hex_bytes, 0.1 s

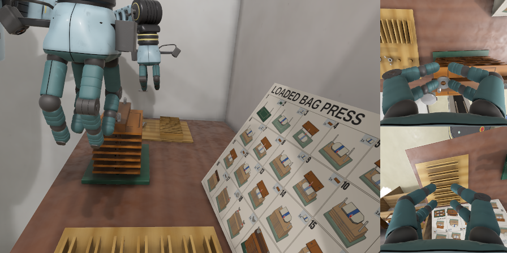R -112 103 315, 0 100 0, 1 0 100, 25, tips 19 -21 130, 19 21 131, -19 21 131, -19 -21 131. L -103 139 827, 11 99 -1, 11 -2 -99, 12, tips 19 14 109, 19 -14 109, -19 -16 111, -19 16 111. Base. Camera 333, 3 27 96, 100 -10 0

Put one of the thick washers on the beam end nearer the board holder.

800800800800800800C50800800800800800800800800800800800800800947810805865801E4C80080080080080080080080C7F68007F17F5800800800
